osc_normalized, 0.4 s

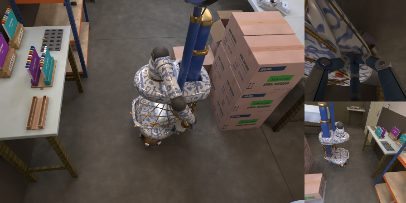R -71 207 283, 36 -24 -90, 56 83 1, 0, tips 0 -10 145, 7 3 145, -7 3 146. Base. Camera 304 1096 1915, -12 -58 -80, -99 12 6

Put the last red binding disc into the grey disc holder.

[0.043, 0.055, -0.004, 0.000, 0.000, 0.000, 0.81, 0.000, 0.000, 0.000, 0.000, 0.000, 0.000, 0.000, 0.000, 0.000, 0.000, 0.000, 0.000]
